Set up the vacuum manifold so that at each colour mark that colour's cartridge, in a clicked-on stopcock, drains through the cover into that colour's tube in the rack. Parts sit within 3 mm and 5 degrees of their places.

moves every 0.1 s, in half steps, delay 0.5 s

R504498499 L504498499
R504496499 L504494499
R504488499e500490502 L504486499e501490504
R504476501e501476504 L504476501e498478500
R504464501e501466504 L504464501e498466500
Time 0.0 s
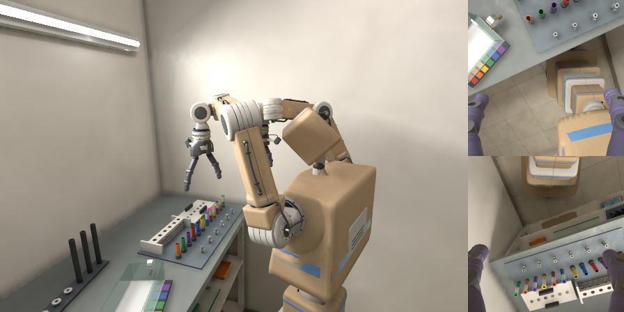C514 R529577498500600500433500426126t500426646i500574647e585521499 L475574454500600500566500575126t500575646i500426647e506517408

R504456501e500460498 L504456499e505460503
R504448499e502458489 L504446499e509458514
R504446499e501458487 L504444499e505458515
R504450501e501458494 L502450502e499458506
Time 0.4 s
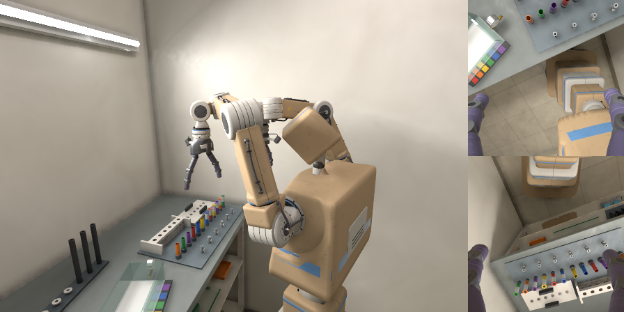C514 R529575498500600500433500425126t500426646i500574647e585521498 L475572454500600500566500575126t500575646i500426647e507516409

R502450500e499456496 L502450500e498456502
R502454500e500458500 L502452500e498458502
R504452499e500458498 L502452500e500458502
R504452501e500458500 L504452501e500458502
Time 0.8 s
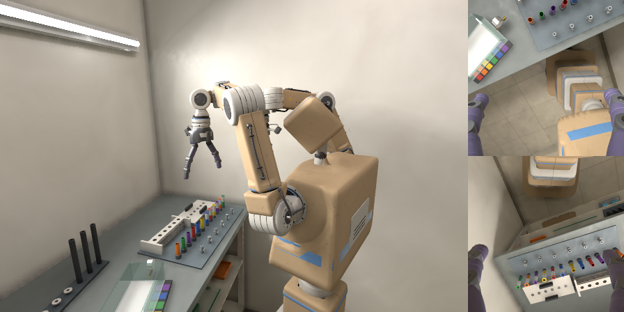C514 R529564498500600500433500426126t500426646i500574647e586510496 L475561454500600500566500575126t500575646i500426647e508505410

R504454501e500456502 L504452501e501458504
R504456499e499456504 L502452502e498458502
R502452500e500456500 L502450500e498456502
R502450502e500456498 L504450499e500456500
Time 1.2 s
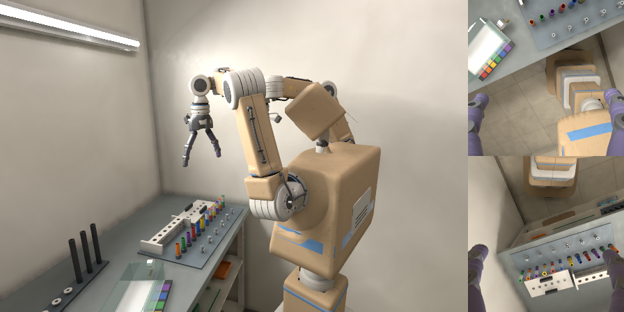C514 R529555498500600500433500426126t500426646i500574647e586502496 L475552454500600501566500575126t500575646i500426647e508497410

R504452499e500458498 L504452499e500458502
R504456499e498458502 L502454502e499458504
R504458501e499458504 L502454502e499458504
R504454501e498458502 L504452499e500458502
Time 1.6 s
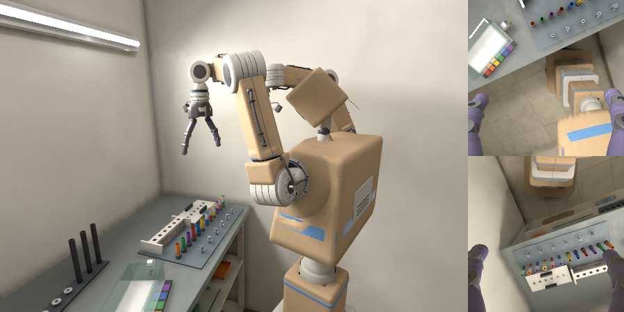C514 R529545498500600500433500425126t500426646i500574647e586492496 L475542454500600501566500575126t500575646i500426647e508487410

R504454501e499456504 L504454499e498458502
R504464499e497458515 L504462499e494458499
R504474499e497468515 L504472501e491468496
R504486499e497484507 L504486501e496486499
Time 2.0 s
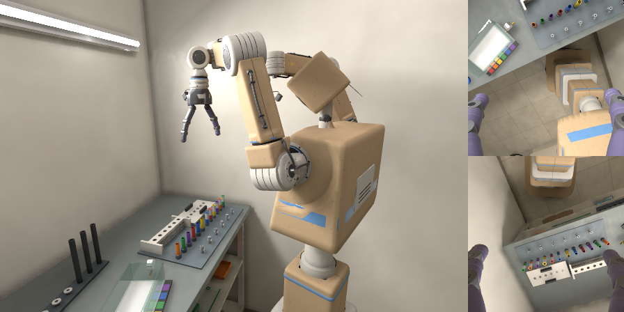C514 R529534498500600500433500425126t500426646i500574647e587480496 L475531454500600501566500575126t500575646i500426647e508475410

L504494499
hold
hold
hold
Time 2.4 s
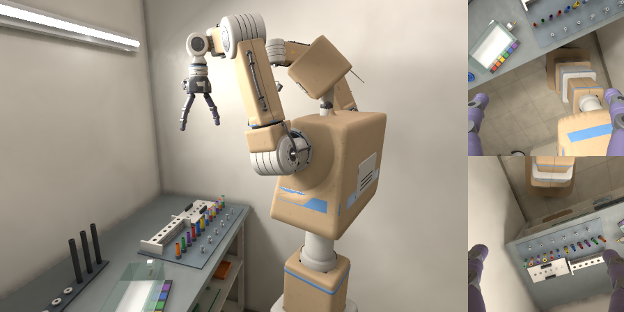C514 R529526498500600500433500426126t500426646i500574647e586470498 L475523454500600500566500575126t500575646i500426647e507466409

B500500502
B501502508
B502504517
B503505527
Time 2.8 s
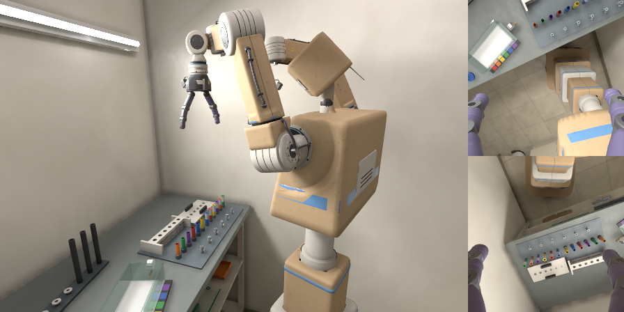C514 R529526498500600500433500426126t500426646i500574647e587470498 L475523454500600500566500575126t500575646i500426647e507466409

R502498498 B504506536
B504508544
B505510551
B506512559
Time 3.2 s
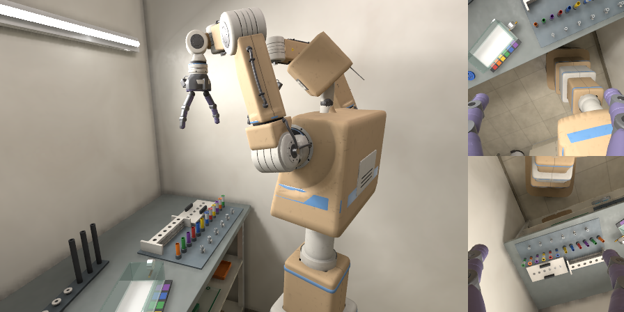C514 R527526497500600500435500424126t500426646i500574647e584470498 L474523451500600500564500576126t500575646i500426647e507466407

B506513565
B507514569
B508515574
B508515578
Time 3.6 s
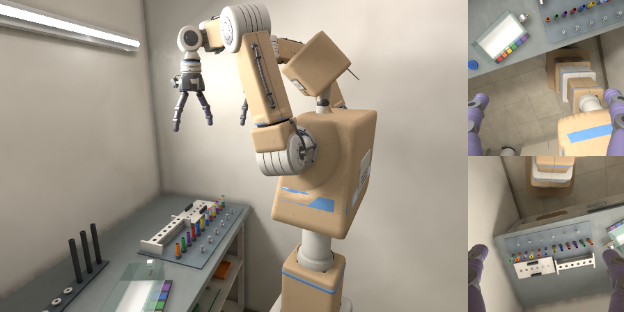C514 R519526490500600500444500417126t500426646i500574647e577470498 L471523439500600500556500583126t500575646i500426647e509466400

B507516580
B507516582
B508516581
B508516579
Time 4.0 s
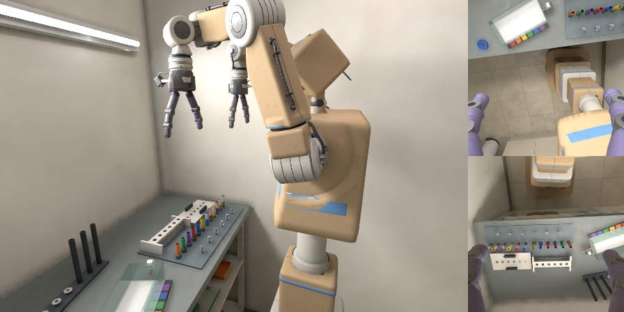C514 R503526472500600500464500407126t500426646i500574647e557470493 L468523412500600500535500594126t500575646i500426647e515466381

B507516579
B507515575
B507514570
B506513566
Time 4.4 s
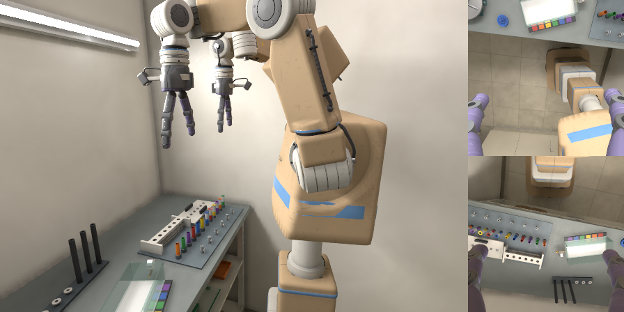C514 R492526450500600500488500401126t500426646i500574647e540470483 L473523383500600500512500599126t500575646i500426647e526466365

B506511559
B506510554
B504509545
B503507536
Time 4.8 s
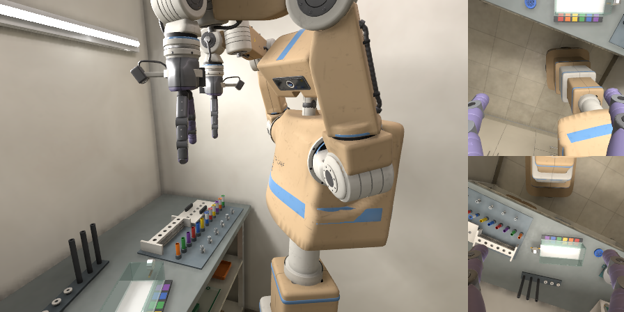C514 R487526427500600500511500401126t500426646i500574647e525470471 L483523358500600500489500599126t500575646i500426647e539466352

B503505528
B502503518
B501502509
hold
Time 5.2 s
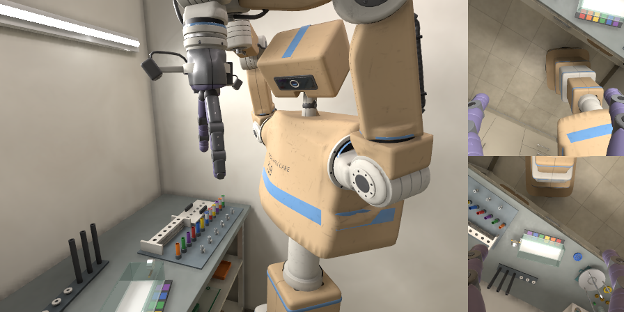C514 R486526413500600500526500403126t500426646i500574647e518470462 L493523343500600500474500597126t500575646i500426647e547466347

hold
hold
hold
E498500
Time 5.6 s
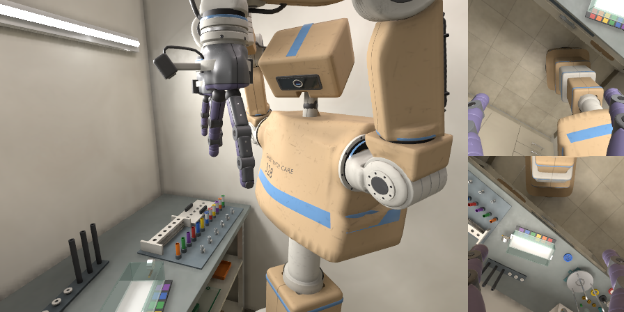C514 R487526405500600500533500405126t500426646i500574647e515470456 L499523336500600500467500594126t500575646i500426647e554466344

E483501
E456502
E423504
E392506
E368508
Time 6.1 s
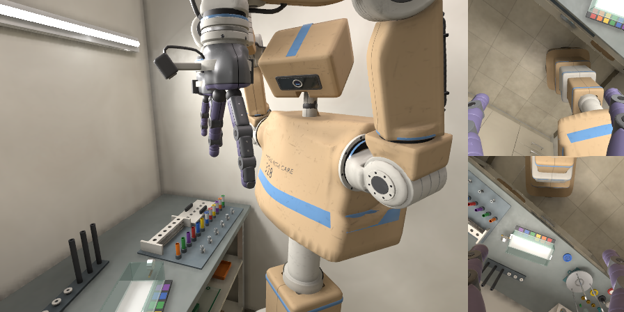C514 R487526405500600500533500406126t500426646i500574647e514470456 L499523336500600500467500594126t500575646i500426647e554466343

E353508
E351508
E360508
E380507
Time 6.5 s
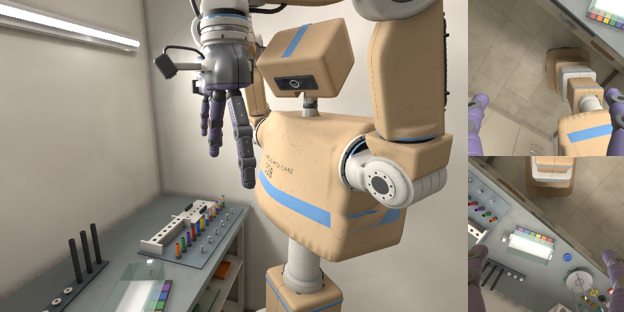C514 R487526405500600500533500406126t500426646i500574647e514470456 L499523336500600500467500594126t500575646i500426647e554466343

E409505
E445503
hold
hold
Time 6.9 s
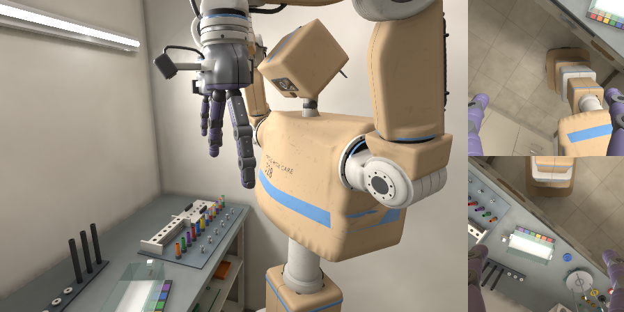C514 R487526405500600500533500406126t500426646i500574647e514470456 L499523336500600500467500594126t500575646i500426647e554466343

hold
hold
hold
hold
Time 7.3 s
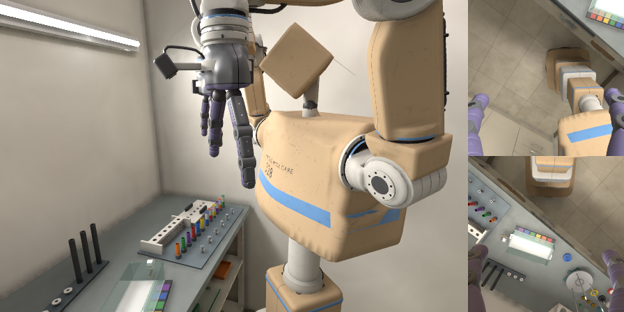C514 R487526405500600500533500406126t500426646i500574647e514470456 L499523336500600500467500594126t500575646i500426647e554466343

R500510517t500504500i500496500
R495524532500498500500t500512500i500488500e455492548
R490540551500494500500t500512500e436492577
R489554565500492500500t500510499i500490499e424502586
R488562573498492501500t500507500i500489500e418514586
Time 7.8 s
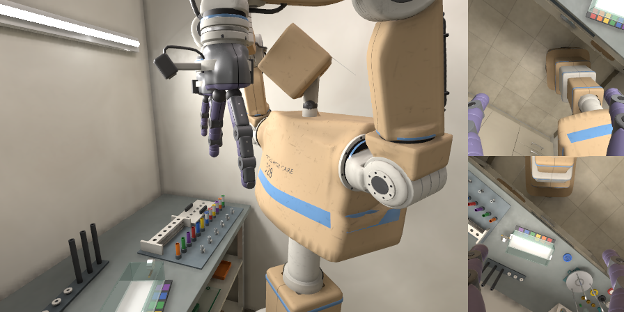C514 R487526405500600500533500406126t500426646i500574647e514470456 L499523336500600500467500594126t500575646i500426647e554466343

R489566575498490501500t500505500i500489500e425524583
R490566577499488498500t500505500i500488500e438528578
R489566575501488497500t500506500i500489500
R487568576502488499500t500507500i500488500
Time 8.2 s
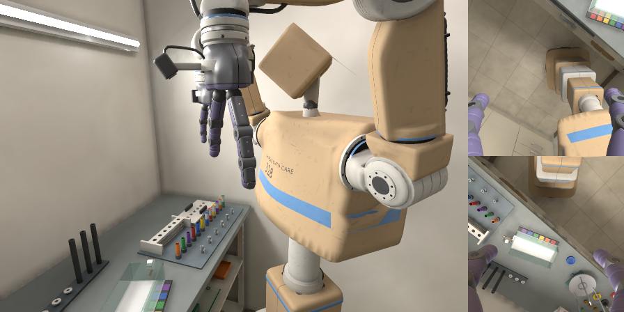C514 R485533413500600501535501407108t500438646i500562647e506468465 L499523336500600500467500594126t500575646i500426647e554466343

R487568576500488500500t500508500i500488500
R489566575500486500500t500508500i500488500
R490566577500486500500t500508500i500495500
R488564573501486502500t500508500i500495500e482536557
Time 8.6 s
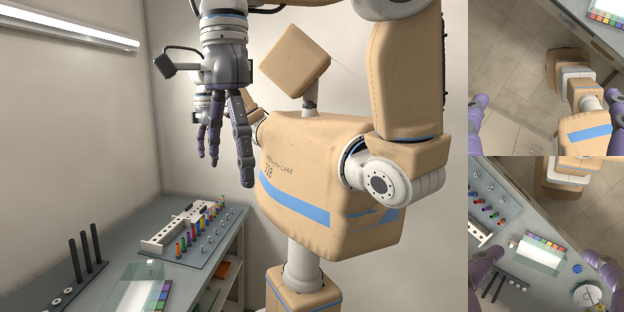C514 R481549431500600499544499410084t500446646i500547647e487475488 L498523337500600500467500594126t500575646i500426647e554466343

R486566574503484501500t500508500i500496500e483540554
R486566574502484499500t500503500i500494499e484546558
R487564572500486500500t500516497i500474493
R490560566501488502500t500505500i500499500
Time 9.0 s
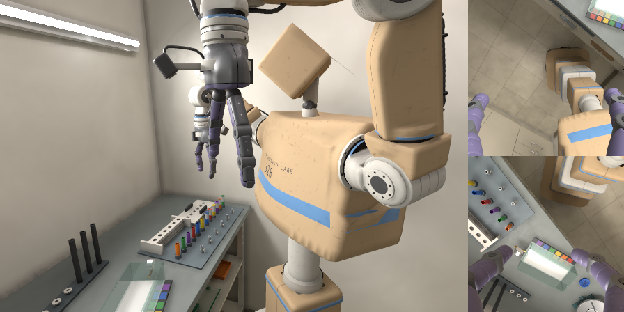C514 R478563445501600499552499414064t500455646i500535647e480481499 L498523337500600500467500594126t500575646i500426647e554466343

R490554562501488502500t500503500i500502501e504532543
R491550558500488500500i500513503e527492524
R492546550501490502500i500507501e526484516
R492544550501490502500e508522531
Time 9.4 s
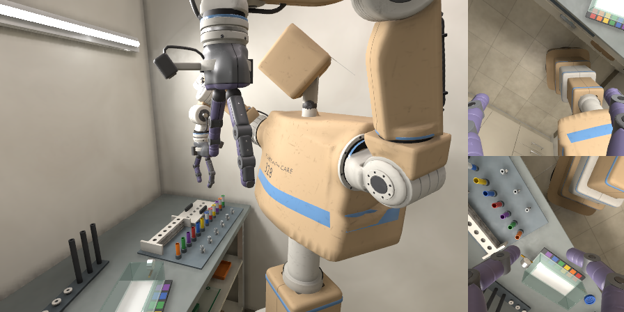C514 R473580463501600499562498422043t500466646i500525645e476494516 L498522337500600500467500594126t500575646i500426647e554466343

R492550555501490502500e495570553
R488560567500488500500e501600568
R485566575501488502500e515608570
R487566576501488502500e528596560
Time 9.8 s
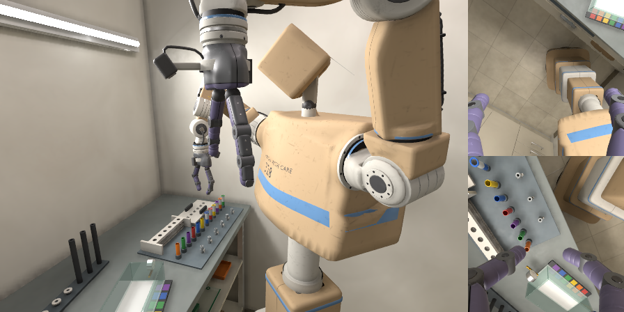C514 R471592476501600499569498427044t500469646i500529647e479496524 L498522337500600500467500594126t500575646i500426647e554466343

R488564573503488501500e535586551
R487564572503490501500e540576540 Le496500501
R487564572503492501500e539562534
R487562572501492504500e538544526
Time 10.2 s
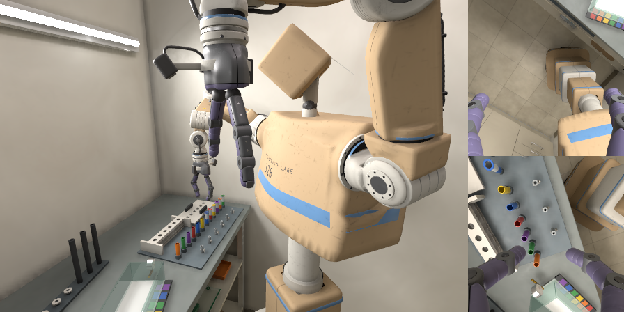C514 R467605490502600498575498434045t500469646i500531647e481515538 L498522337500600500467500594126t500575646i500426647e554466343

R489550560501494504500e531530518
R492534544e519516510
R496518523501498502500e508508503
R498504507e499500498
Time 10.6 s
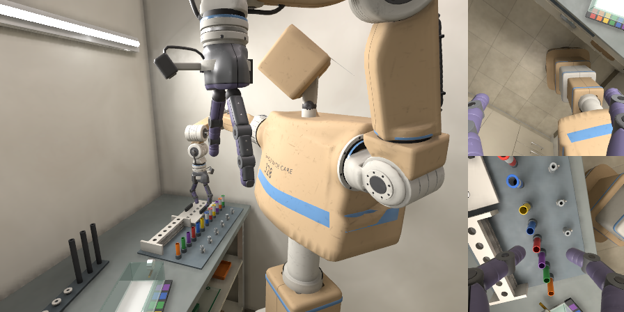C514 R464620506503600498580497440045t500469646i500531647e489532548 L498522337500600500467500594126t500575646i500426647e554466343

Re497500497
hold
hold
hold
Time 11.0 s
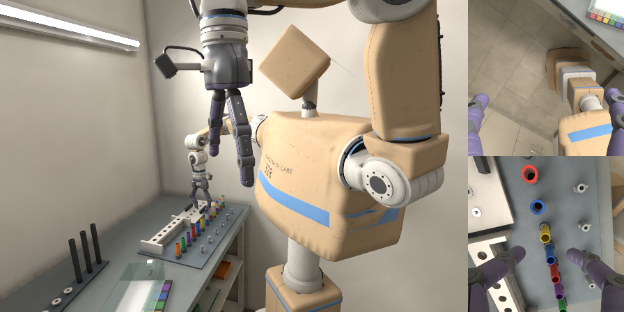C514 R462629516502600499582498443045t500469646i500531647e494536551 L498522337500600500467500594126t500575646i500426647e554466344

hold
R504496499
R505494496
hold
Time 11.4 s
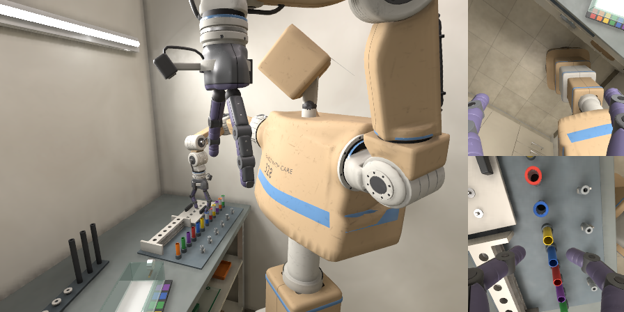C514 R462629516501600499582498443045t500469646i500531647e494536551 L498523337500600500467500594126t500575646i500426647e554466343

R503494497
hold
hold
R504508499t500503500i500496500 L504500499
R506522498t500504500i500495500
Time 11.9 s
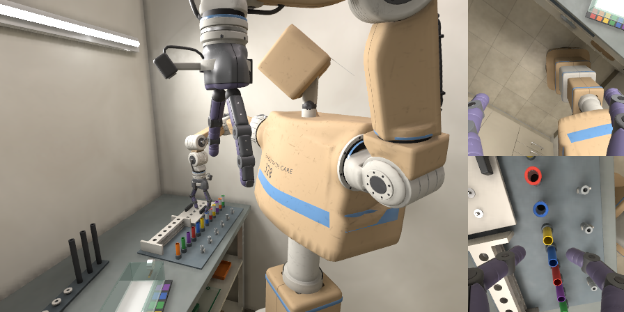C514 R462629516501600499582498443045t500469646i500531647e495537551 L498522337500600500467500594126t500575646i500426647e554466344

R503532497502502499500t500504500i500495500
R502538495t500504500i500495500
R502542495t500504500i500495500e484512487 L504498499
R503538497t500504500i500495500
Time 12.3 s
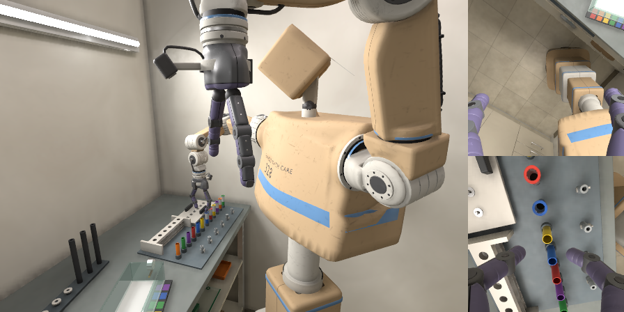C514 R462629516501600499582498443045t500469646i500531647e494536551 L498522337500600500467500594126t500575646i500426647e554466343

R504528499t500504500i500495500
R502518499t500504500i500495500
R504508499t500504500i500495500
Rt500504500i500495500
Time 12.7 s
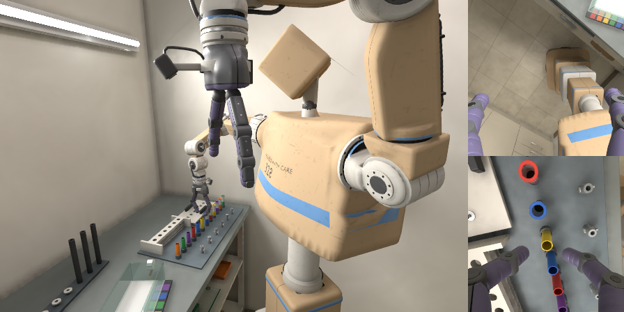C514 R462636515502600500582498443035t500473646i500525647e491536549 L498523337500600500467500594126t500575646i500426647e554466343

Rt500504500i500495500
Rt500504500i500495500
Rt500504500i500495500
R502494499t500502500i500498500
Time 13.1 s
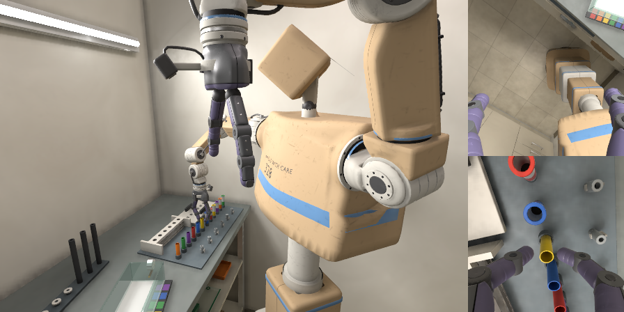C514 R462643515502600500582498443023t500479646i500519647e488539547 L498523337500600500467500594126t500575646i500426647e553466343

R502482499t500505498i500491496
R501466497t500511495i500482491
R498444494t500515493i500476488
R490428491i500478489
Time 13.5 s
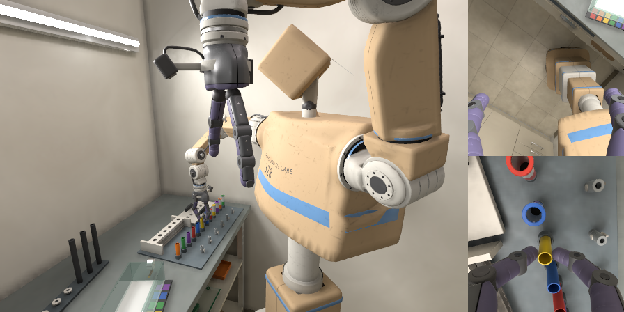C514 R462643515502600499582498443014t500483646i500514647e488539547 L498523337500600500467500594126t500575646i500426647e553466343

R467432481t500515494i500477489
R441446470
R423468462
R415486458
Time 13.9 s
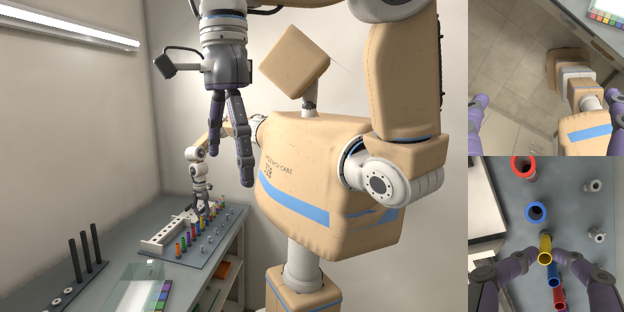C514 R462640515501600499582498443011t500485646i500512646e490538548 L498523337500600500467500594126t500575646i500426647e553466343

R415494458
R415496460
R420502461
R430510465
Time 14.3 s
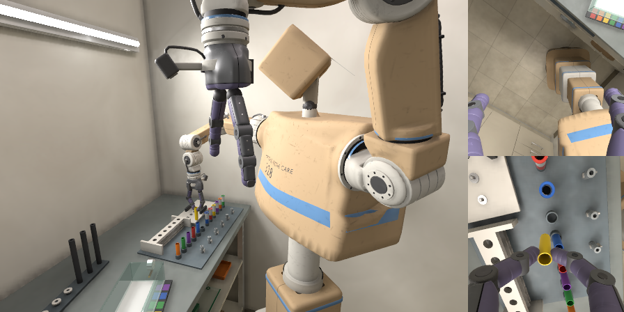C514 R454627511501600499582498443010t500485645i500512646e486535546 L499523337500600500467500594126t500575646i500426647e553466343

R451516474
R474520484
R491512495
hold
